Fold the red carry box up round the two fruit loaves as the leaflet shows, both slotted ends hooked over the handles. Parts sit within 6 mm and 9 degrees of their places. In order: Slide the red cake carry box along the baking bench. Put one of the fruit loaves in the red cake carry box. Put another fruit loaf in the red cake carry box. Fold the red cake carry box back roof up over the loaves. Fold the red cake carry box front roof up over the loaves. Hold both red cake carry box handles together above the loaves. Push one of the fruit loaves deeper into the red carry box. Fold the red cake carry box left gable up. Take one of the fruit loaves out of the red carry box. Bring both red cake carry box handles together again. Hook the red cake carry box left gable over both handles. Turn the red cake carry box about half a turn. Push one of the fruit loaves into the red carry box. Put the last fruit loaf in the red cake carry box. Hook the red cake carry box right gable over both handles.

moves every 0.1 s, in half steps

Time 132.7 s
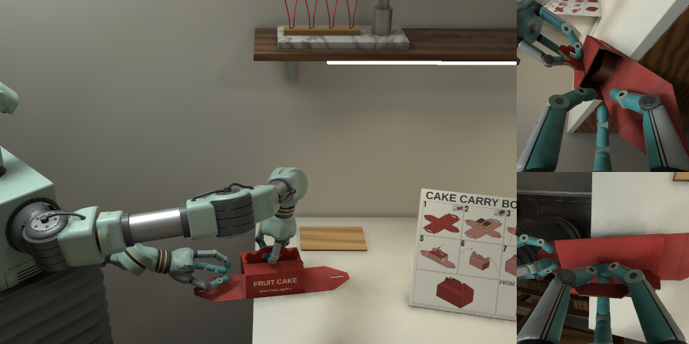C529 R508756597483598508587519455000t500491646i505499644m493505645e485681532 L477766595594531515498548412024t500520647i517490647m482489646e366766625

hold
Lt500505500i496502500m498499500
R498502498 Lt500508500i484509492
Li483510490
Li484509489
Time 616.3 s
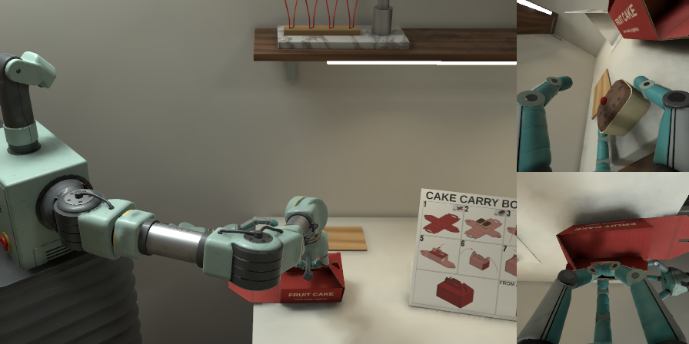C529 R533745576511588546418482555000t500493646i506500645m491505647e497677486 L509763624600507505501550413100t500558647i550471647m449471647e382751639

hold
hold
hold
hold
L496498502
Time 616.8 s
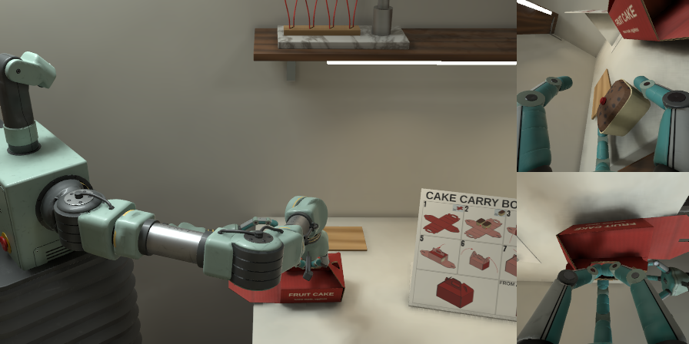C529 R533745576511588546418482555000t500493646i506500645m491505647e497677486 L509763624600507505501550413100t500558647i550471647m449471647e382751639

hold
hold
hold
hold
R496496506494500500500 L498496500
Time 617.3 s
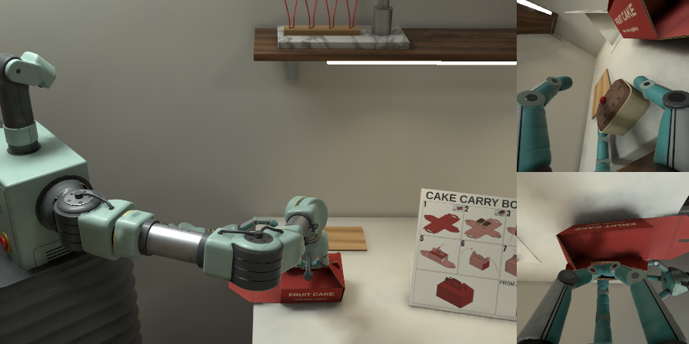C529 R533745576511588547418482555000t500493646i506500645m491505647e497677486 L509763624600507505501550413100t500558647i550471647m449471647e382751639

R495496512490500499500 L500494500500496500500
R496498522480500498500 L502494500500494500500
R496498530472500498500 L502494500500492500500
R495500536466500499500 L500494502500492500500
R497500538462500499500 L500492502500490500500
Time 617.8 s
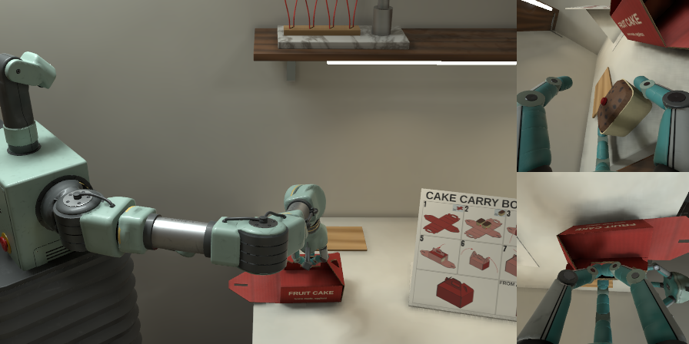C529 R533746580511593534418490557000t500493646i506500645m491505647e500674496 L509763625599508509504550413100t500558647i550471647m449471647e382752637

R497502538464500499500 L502492500500492498500
R495502534466500497500 L502494498500492498500t500499500
R496502528472500498500e507478593
R496502524476500498500 L496496500500498500500
R497500516482500499500
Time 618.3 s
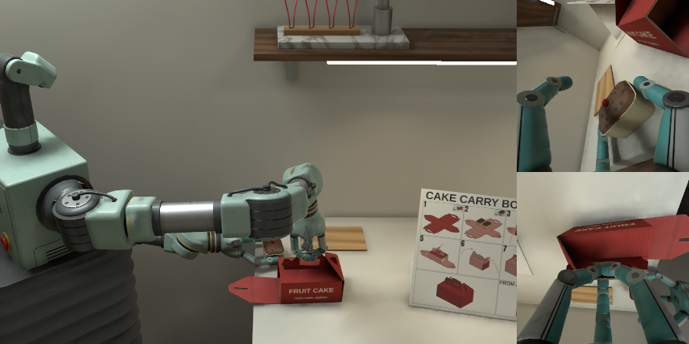C529 R533747586512599512418503557000t500493646i506500645m492505647e503669515 L510763625599507513508550414100t500558647i550471647m449471647e383753634

R495498512
R496496506494500498500
L498496500
hold
hold
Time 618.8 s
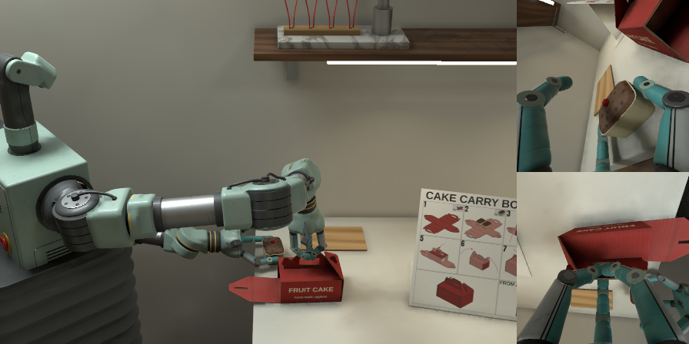C529 R533748587512599506418506557000t500493646i506501645m492505647e503668519 L510763625599507513508550414100t500558647i550471647m449471647e383753635

hold
Lt500496500i496502500m503502500
L496498500m504502500
Lt500496500i495502500m504502500
Li496502500m504503500
Lt500497500m504503500
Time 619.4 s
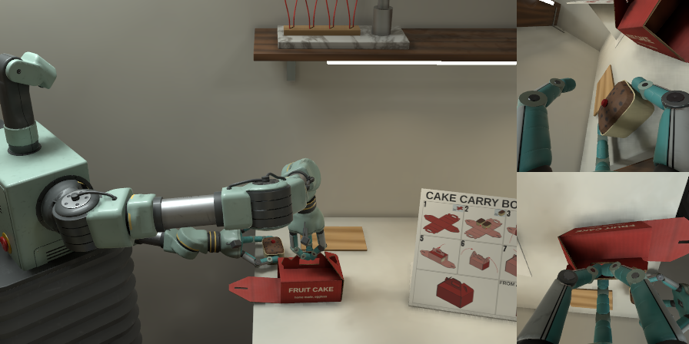C529 R533748587512599507418506557000t500493646i506501645m492505647e503668519 L510763625599507513508550414092t500556647i545474647m453472647e383753634

hold
Lt500499500i497502500
Lt500497500i495503500m505503500
hold
Lt500496500m505504500
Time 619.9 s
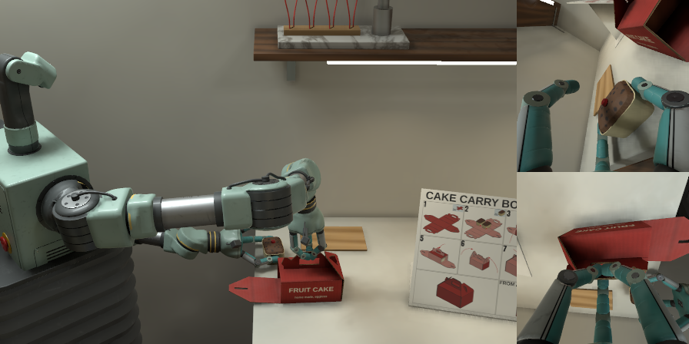C529 R533748587512599507418506557000t500493646i506501645m492505647e503668519 L510763625599507513508550414087t500555647i540477647m454473647e383753634

Lt500495500i497502500m505504500
hold
Lm505504500
Lt500495500m506504500
Li499501500
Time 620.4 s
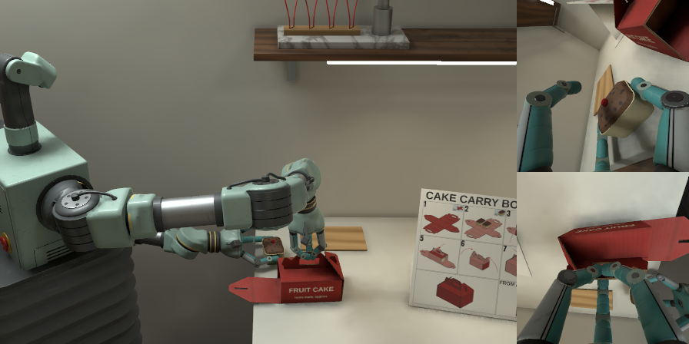C529 R533748587512599507418506557000t500493646i506501645m492505647e503668519 L510763625599507513508550414084t500554647i538478647m456473647e383753634

L498496498
hold
Lt500495499
L496494500
hold
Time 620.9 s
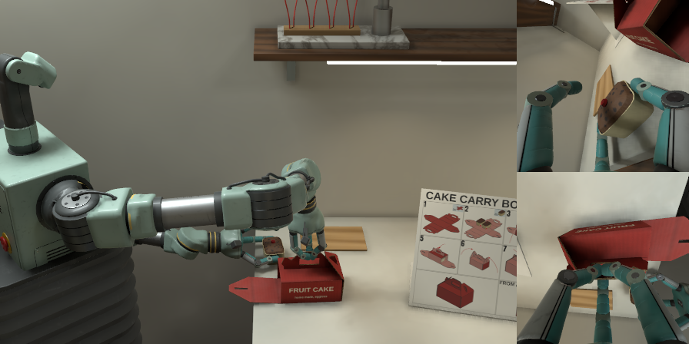C529 R533748587512599507418506557000t500493646i506501645m492505647e503668519 L510763625599507513508550414082t500553646i537479647m456473647e383753634

Lt500496500
Li500499500m504504500
Li501499500m503504500
Lt500497500
hold
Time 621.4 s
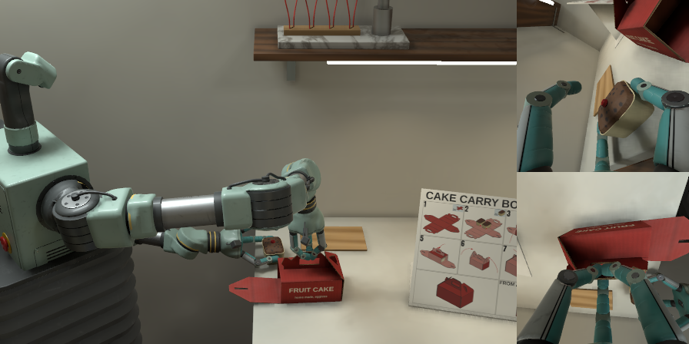C529 R533748587512599507418506557000t500493646i506501645m492505647e503668519 L510763625599507513508550414084t500554646i538478647m455473647e383753634

hold
Lt500496500
Lt500495500i499501500m505504499
L496494500
L492490499
L488484499500502500500
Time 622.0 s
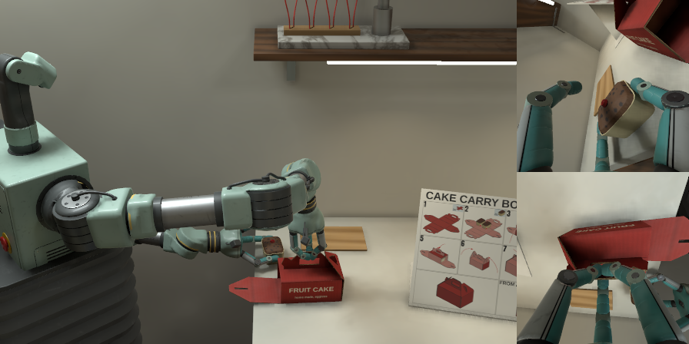C529 R533748587512599507418506557000t500493646i506501645m492505647e503668519 L510763625599507513508550414083t500554646i537479647m456473646e383753634

L484478497t500496500i501500500m504504500
L481476492500504500500i501499500
L477480486500506500500t500497500m503503500
L474484478500508500500i501499500e488494521
L474488476500510498500e489496519
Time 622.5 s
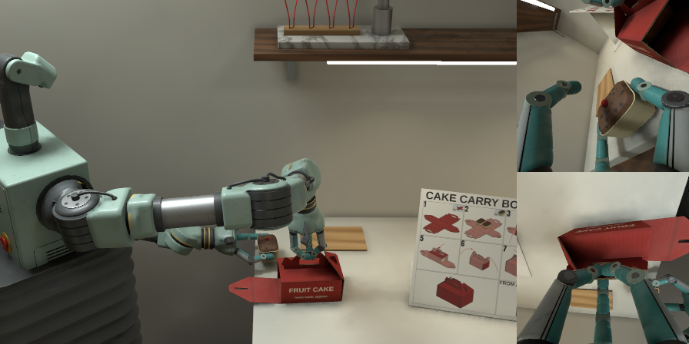C529 R533748587512599506418506557000t500493646i506501645m492505647e503668519 L506759622599508510505550413084t500554647i538478647m455473646e380753638

L476490476500510498500
L479492480t500495500i499501500m505504500
L485494487500506500500m506505500
R498496500 Li498501500
Li499500500
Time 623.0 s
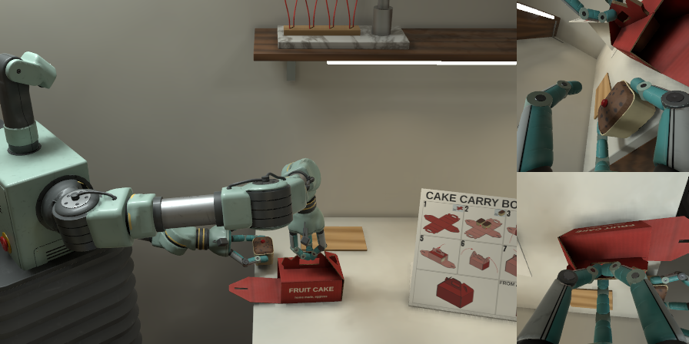C529 R533748587512599507418506557000t500493646i506501645m492505647e503668519 L503759619600507505501550413083t500553647i537479647m456473647e378752641

Lt500496500m504504500
Li501499500
Lt500497500i502499500m503503500
R496496500
hold
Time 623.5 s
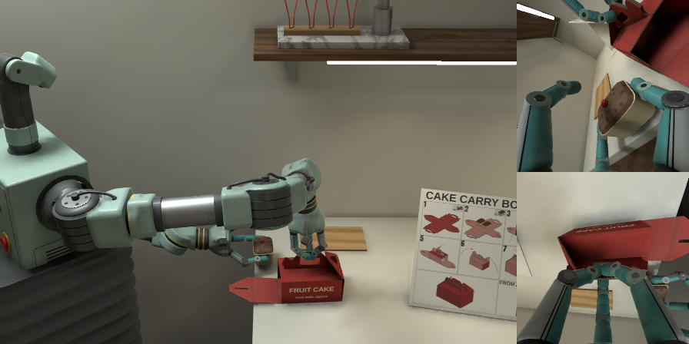C529 R533748587512599507418506557000t500493646i506501645m492505647e503668519 L503759619600507505501550413084t500554647i538478647m455473647e378752641

Lt500495500i499501500m505504500
Li498501500m506505500
Lt500494500i497502500
Lt500495500i498501500
Li500500499
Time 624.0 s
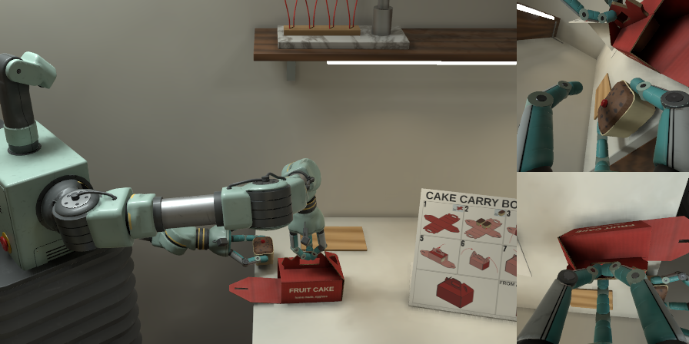C529 R533748587512599506418506557000t500493646i506501645m492505647e503668519 L503758619600507505501550413082t500553647i536479647m456473647e378752641

Lt500496500i501499500m504504500
Lt500497500i502499500
Lm503504500
Li502499500m503503500
Lt500496500i501500500m504504500
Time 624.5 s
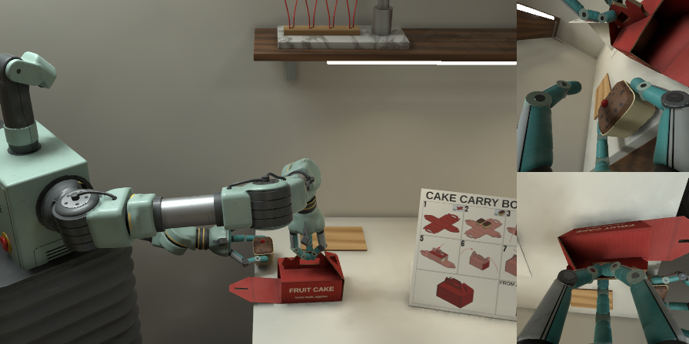C529 R533748587512599507418506557000t500493646i506501645m492505647e503668519 L503758619600507505501550413084t500554647i538478646m455473647e378752641

R496496502 Lt500495500i499501500m506505500
R496496504498500500500 Lt500494500i498501500
R495496510494500500500
R495492516490500499500
R496490524486500499500 Lt500496500
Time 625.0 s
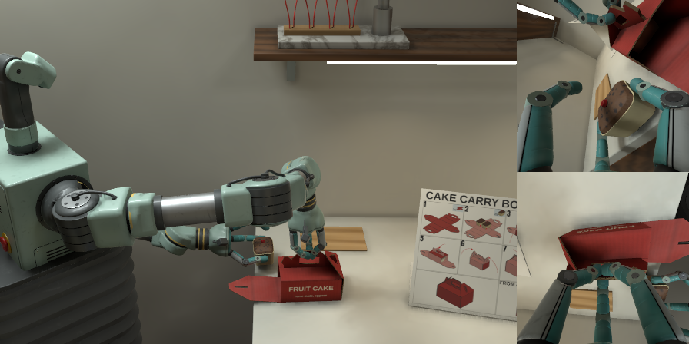C529 R533747589512599503418508557000t500493646i506501645m492505647e503668522 L503758618600507505501550413082t500553647i537479646m455473647e378752641

R496488530482500499500 Lt500497500i501499500m504504500
R495486534478500498500i481492487 L496496500
R493486538476500498500 Li502499500
R493486540476500498500 Li501500500
R493488538476500498500 Lt500495500i499501500m506505500
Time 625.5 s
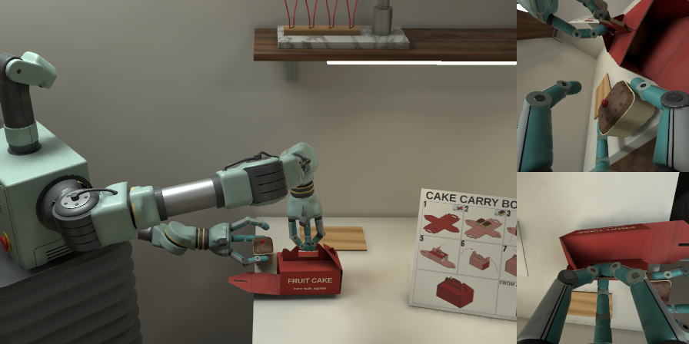C529 R532746595513598488418517555000t500493646i506501645m492505647e501665538 L503759619600507505501550413084t500553647i538478646m455473647e378752641

R493490534480500496500 Li498501500
R494494528482500497500 Lm507505499
R494494520488500497500
R495496514490500499500 Li501500500m505504500
Lt500496500m503504500
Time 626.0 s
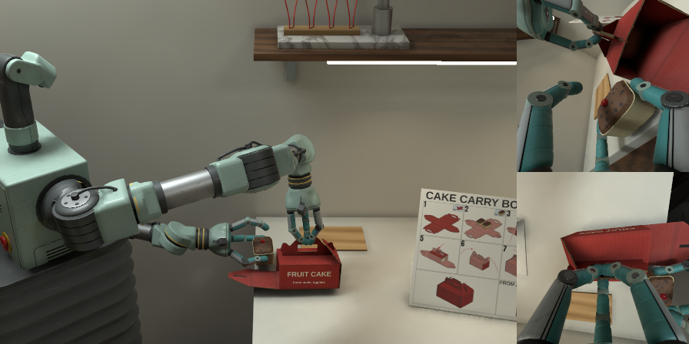C529 R532745600513597478418524553000t500493646i506501645m492505647e497666551 L503759619600507505501550413082t500553647i537479646m457473647e378752641

Li502499500
Lt500497500m503504500
Lm503504500
Lt500496500i499500500m504504500
Lt500494500i498501500m506505500
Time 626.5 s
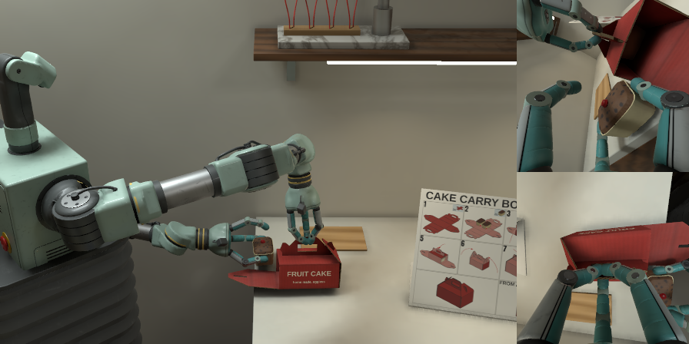C529 R532745600513596477418524553000t500493646i506501645m492505647e496666552 L503758618600507505501550413083t500554647i538478646m455473647e378752641

R496496498502500498500 L500496502m506505499
R497496492504500498500 L502496504
R497498484508500499500 L508498507t500495500
R498498476514500501500 L513498509t500496500i501499500m504504500
R498500470518500501500 L517500511t500497500i502499500m503504500
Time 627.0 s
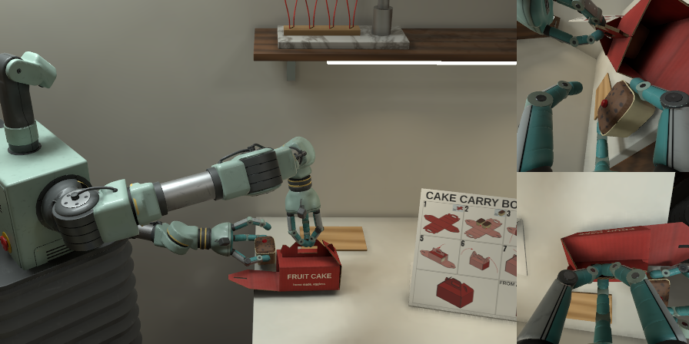C529 R532746598514597481419522554000t500493646i506501645m492505647e498665547 L504759620600507505501550413082t500553647i536479646m456473647e379752641

R499498466522500502500 L519500513
R497500466522500502500 L519502513i502499500m503504500
R497498466522498500500 L517504513t500496500i499500500m505504500
R494500469520498500500 L513506511t500495500i498501500m506505500
R494500473518500501500 L510506507
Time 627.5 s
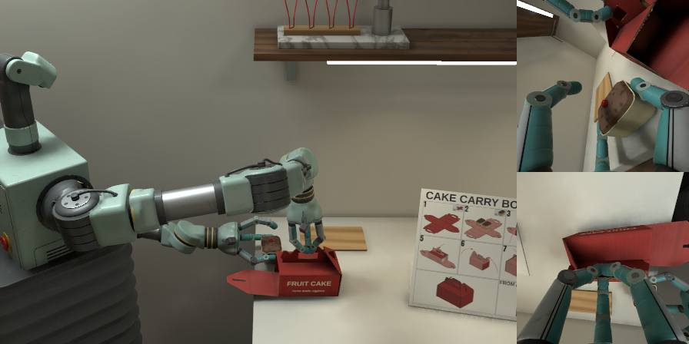C529 R532747592513599497418512556000t500493647i506501645m492505647e502666531 L509760622600507505501550413083t500553647i537478646m455473647e382751639

R496500478514500501500 L504508504
R495500482512500501500 L500508502
R497500484510500499500 L498508502i501500500m505504500
R497500486508500501500 L498506502t500496500i502499500m504504500
R497500490506500500500 Lt500497500
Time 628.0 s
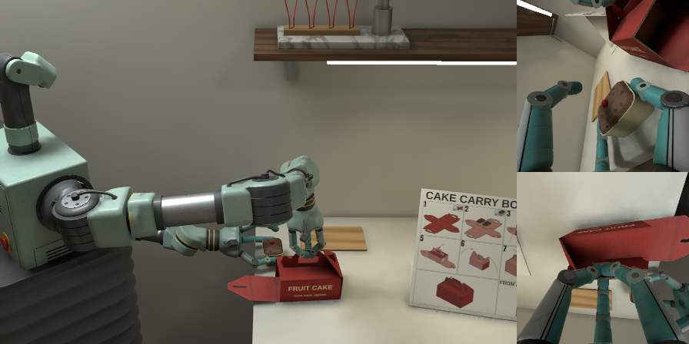C529 R532747588512599505418507557000t500493646i506501645m492505647e503668522 L510763623600507505501550413083t500553647i537478646m455473647e382752637

R496498494504500500500 L498500500m503504500
Lt500495500i499500500m505505500
Li498501499m506505499
L496496500t500494499
Li499501500
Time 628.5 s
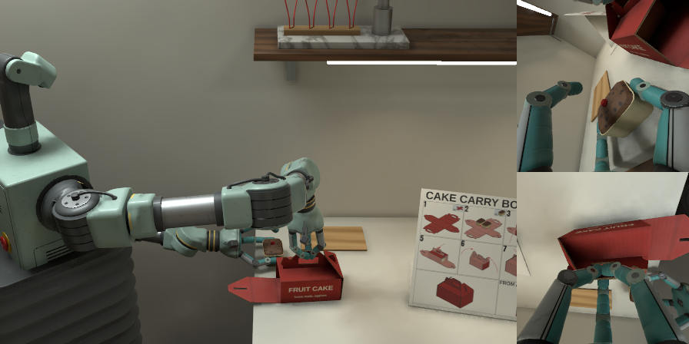C529 R532748588512599506418506557000t500493646i506500645m492505647e503668520 L510763623600507505501550413081t500553647i536479646m456473646e383752637

Lt500496500
Li501500501m504505500
hold
Lt500496500i501499500m503504500
Li501499500
Lt500497500i502499500m503504500
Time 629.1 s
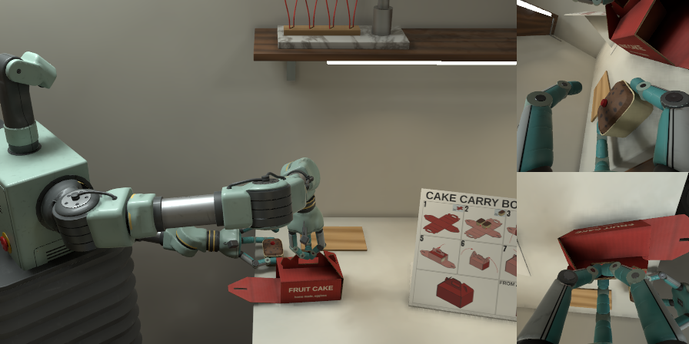C529 R532748588512599506418506557000t500493646i506500645m492505647e503668520 L510763623600507505501550413082t500553647i537479647m456472647e382752637

Lt500504502i509495502m496500502
Lt500518502i523487503m483493502
Lt500523500i527484501m476488500
Lt500521498i525486498m479489498
Lt500512498i514492497
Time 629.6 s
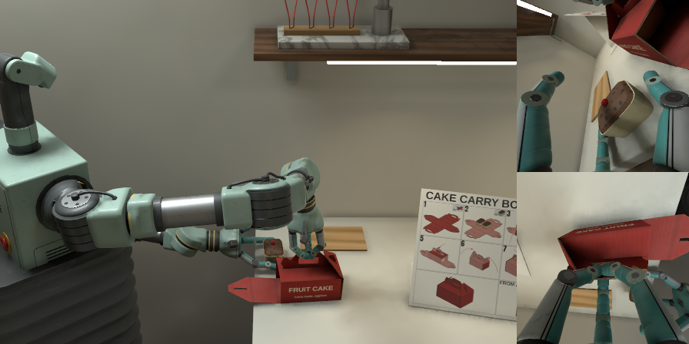C529 R532748588512599506418506557000t500493646i506500645m492505647e503668520 L510763623600507505501550413135t500576648i565463649m434462648e382752637

Lt500506499
hold
hold
hold
hold
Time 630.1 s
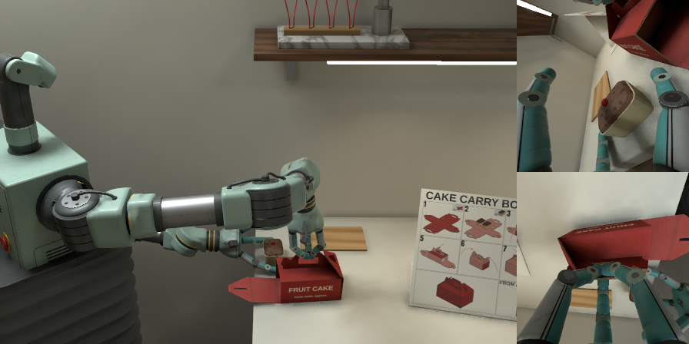C529 R532748588512599506418506557000t500493646i506500645m492505647e503668520 L510763623600507505501550413142t500582647i571459647m429459647e382752637

hold
L494496500
L484494499
L470490500500500502500e486496525
L452486498e471494540
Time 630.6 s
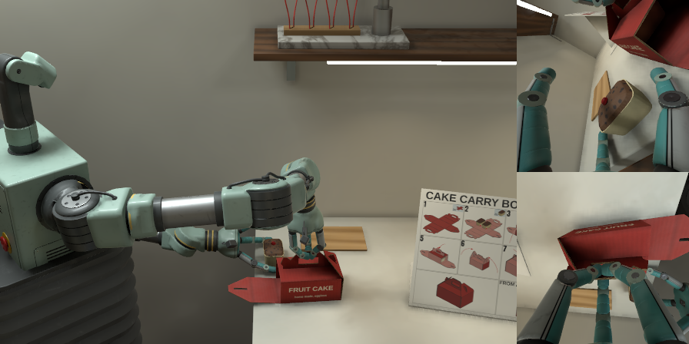C529 R532748588512599506418506557000t500493646i506500645m492505647e503668520 L509763622600507505501550413142t500582647i571459647m429459647e381752638

L436478495504500504500e460494547
L429472487514502501500e455496543
L428466476528502500500
L438460467544504495500
L453458458557504492500
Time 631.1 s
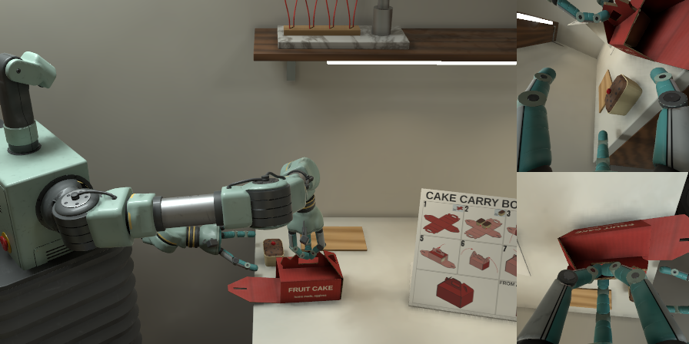C529 R532747588512599506418506557000t500493646i506500645m492505647e503668520 L495757619600508505499561421142t500582647i571459647m429459646e372752646

L465458455565504491500
L471456454567504489500e511486515
L475456454569506489500e517482519
L478458452569506489500e521480520
L480462450567506489500e525482516
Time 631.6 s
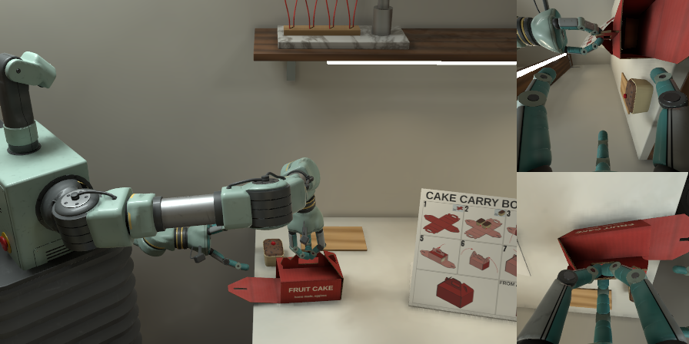C529 R532748588512599506418506557000t500493646i506500645m492505647e503668520 L489749610600499503502590457142t500582647i571459647m429459646e373749650

L486464447563506489500e529480510
L497472440557508488500e538482503
L509480434551510488500
L523494434537512491500
L533504436521512492500
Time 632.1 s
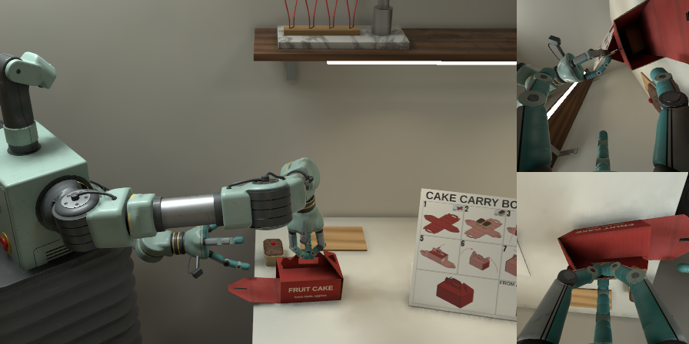C529 R532748588512599506418506557000t500493646i506500645m492505647e503668520 L490744597599491495509599495142t500582647i571459647m429459646e381746649

L541512441508512495500e549494464
L542518445502510496500e547496459
L542522455500508498500
L539526467500506498500
L536528481
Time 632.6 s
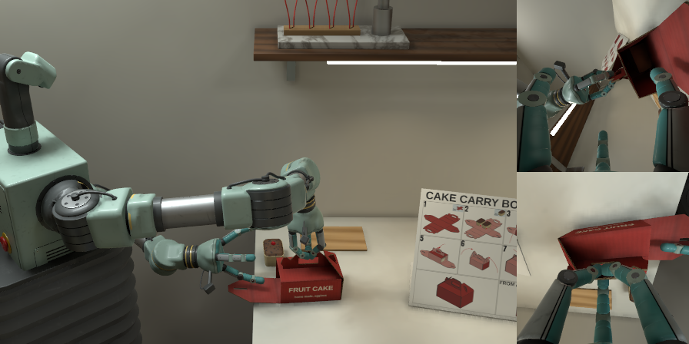C529 R532747588512599506418506557000t500493646i506500645m492505647e503668520 L499748587599488488512599498142t500582647i571459647m429459646e389746641

L531528490
L520526498500502500500
L512520499
L504516500
L500510500
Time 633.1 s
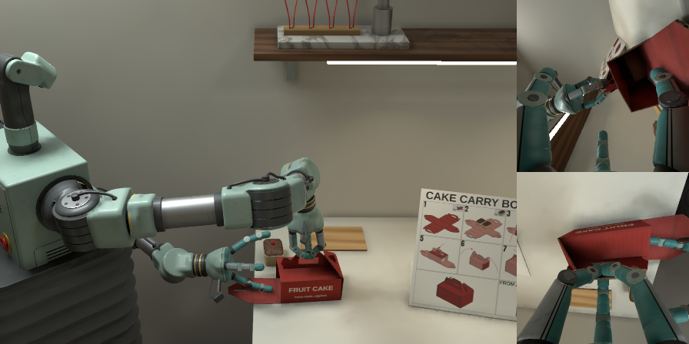C529 R532748588512599506418506557000t500493646i506500645m492505647e503668520 L504754585598488487512599498142t500582647i571459647m429459646e392747637

R496496500
hold
Lt500501499
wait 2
R496496500500500498500 Lt500503499
R492494499500500494500 Lt500504498
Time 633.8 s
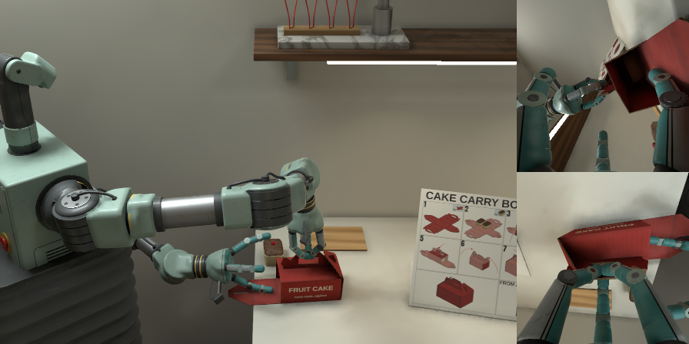C529 R532748588512599506418507557000t500493646i506500645m492505647e503668520 L504755585598488487512599498142t500580647i571459647m429459646e392747636

R476486498501500482500
R456478497503500466500 Lt500504498
R442474494503500456500
R434474493504500452500 Lt500505498
R432478495506500450500
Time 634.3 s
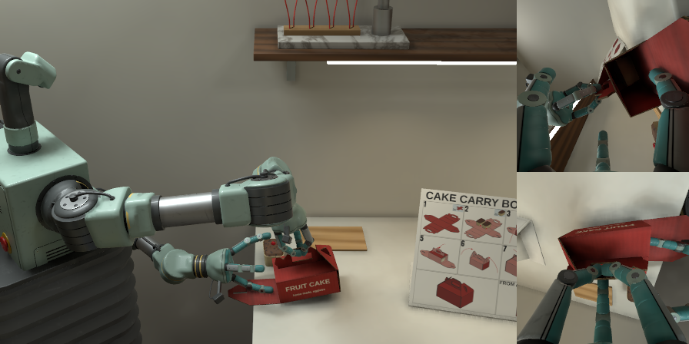C529 R525744587534594508421524557000t500493646i506500645m492505647e502664517 L504754585598488487512599498142t500581647i571459647m429459646e392747636

R432484495506500450500 Lt500505498
R430490495506500450500
R436494495503500456500e495484564
R472496500501500482500e498492532 Lt500505498
R514498503499500512500e501502488
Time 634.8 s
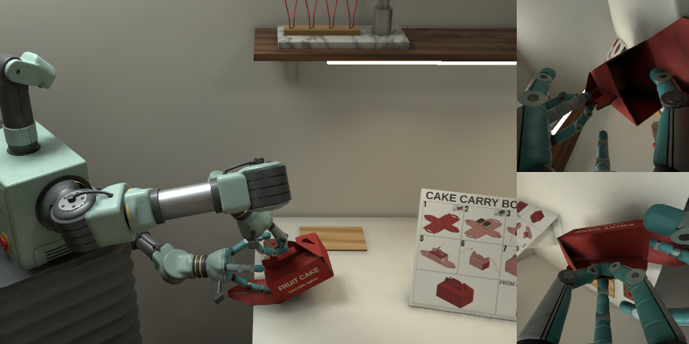C529 R514742586561579511432545558000t500493647i506500645m492505647e502660524 L504754585598488487512599498142t500581646i571459647m429459646e392747636

R548502504497500536500e503512458
R560506505497500546500
R560510505496500550500
R560514507496500552500
R558518506496500552500
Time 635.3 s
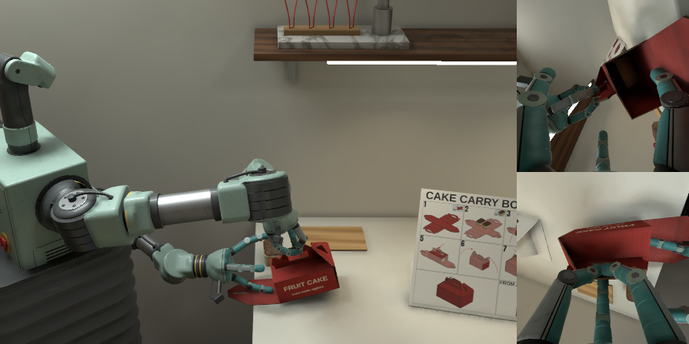C529 R524743587539592508423528557000t500493647i506500645m492505647e502663517 L504754585598488487512599498142t500582646i571459647m429459646e392747636

R554520506498500548500
R538516505499500536500
R522508504500498522500
Lt500505499
hold
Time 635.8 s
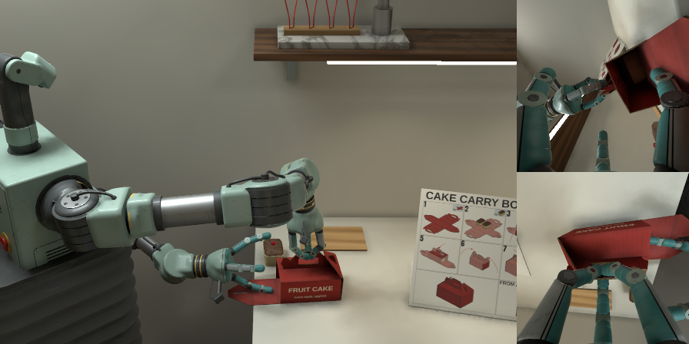C529 R532748588512599506418507557000t500493646i506500645m492505647e503667520 L504754585598488487512599498142t500582646i571459647m429459646e392747637

hold
hold
hold
Lt500504497
R498496502
hold
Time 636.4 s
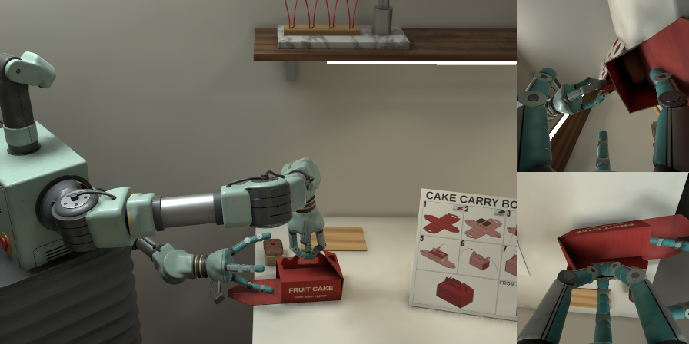C529 R532748588512599507418506556000t500493646i506500645m492505647e503667520 L504754585598488487512599498142t500582647i571459647m429459646e392747636

hold
hold
Lt500505498
hold
hold
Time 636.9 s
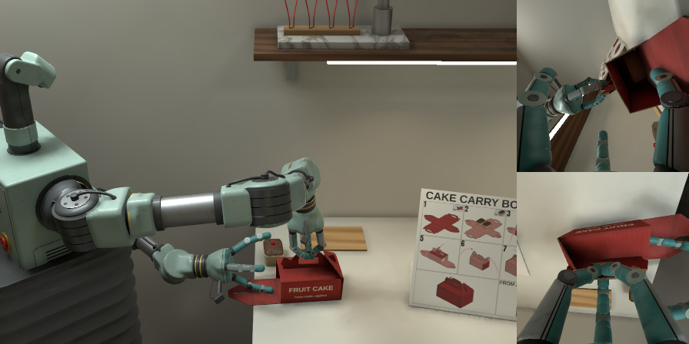C529 R532748588512599507418506556000t500493646i506500645m492505647e503667520 L504754585598488487512599498142t500582646i571459647m429459646e392747636

R498498500
hold
hold
hold
hold
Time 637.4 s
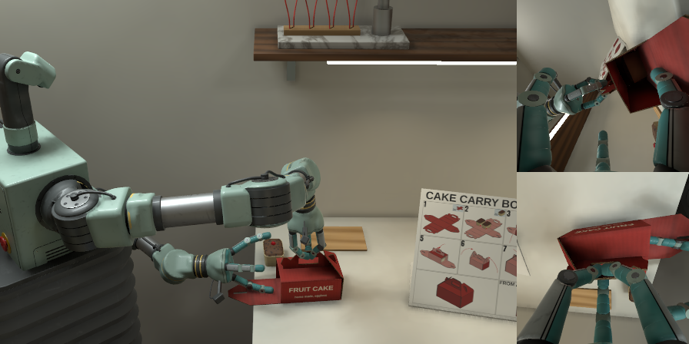C529 R532748588512599507418506556000t500493646i506500645m492505647e503667520 L504754585598487487512599498142t500582646i571459647m429459646e392747636

hold
hold
hold
hold
hold
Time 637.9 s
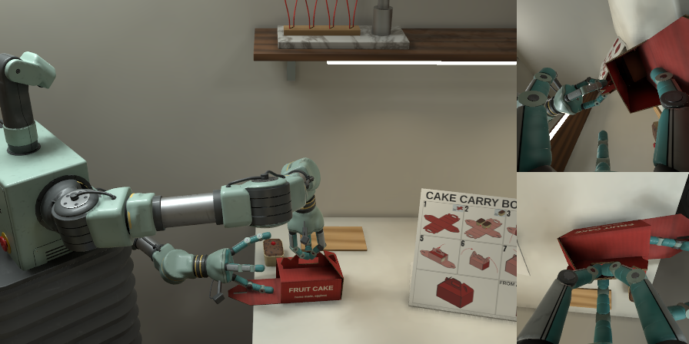C529 R532748588512599507418506556000t500493646i506500645m492505647e503667520 L504754585598487487512599498142t500582646i571459647m429459646e392747636

hold
hold
Lt500504498
hold
R498496500
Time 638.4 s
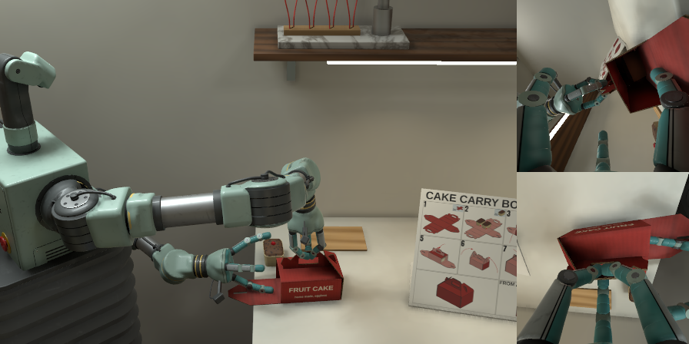C529 R532748588512599507418506556000t500493646i506500645m492505647e503667520 L504754585598487487512599498142t500582646i571459647m429459646e392747636

R496496500500500496500 Lt500504498
R492492499500502494500 Lt500503499
R478486498501502482500
R460478497502500468500
R444474496503500456500
